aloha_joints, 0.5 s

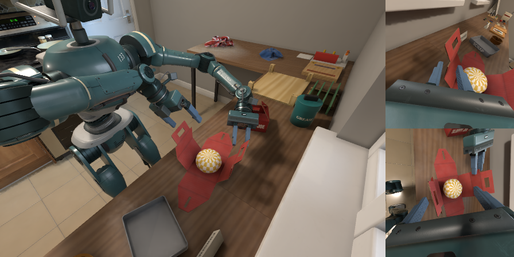R joints 114 19 -101 123 -106 62 12, 389 50 187, 44 35 -83, 87 7 49, 110. L joints 68 50 -77 83 -47 41 -65, 575 131 106, 30 -85 -44, -93 -36 5, 33. Torso joints 396. Base. Camera 679 -354 583, -41 64 -65, 85 53 -2
[1.180, 0.866, -1.348, 1.455, -0.818, 0.713, -1.129, 0.30, 1.984, 0.340, -1.769, 2.150, -1.858, 1.081, 0.214, 1.00, 0.396, 0.000, 0.000, 0.000]

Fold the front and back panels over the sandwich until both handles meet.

[1.177, 0.830, -1.374, 1.452, -0.829, 0.668, -1.128, 0.30, 1.900, 0.277, -1.827, 2.060, -1.957, 1.044, 0.215, 1.00, 0.396, 0.000, 0.000, 0.000]
